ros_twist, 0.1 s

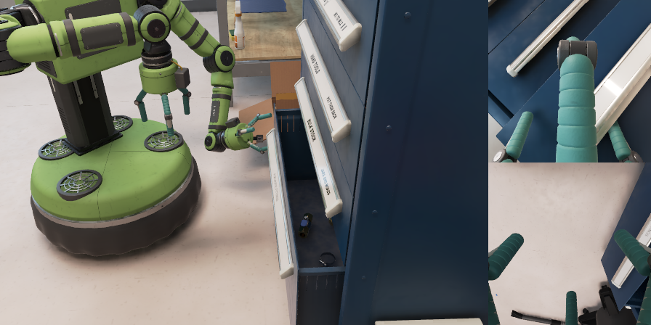R 474 -56 441, 0 0 -100, 0 100 0, 102. L 452 305 252, 87 17 46, 40 -80 -44, 102. Camera 1231 -544 929, -59 57 -57, 71 70 -4

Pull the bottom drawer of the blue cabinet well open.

right_twist: {linear: {x: 0.000, y: 0.000, z: 0.000}, angular: {x: 0.00, y: 0.00, z: 0.00}}
right_gripper: {position: 0.102}
left_twist: {linear: {x: -0.009, y: -0.009, z: 0.000}, angular: {x: 0.01, y: -0.01, z: -0.05}}
left_gripper: {position: 0.102}
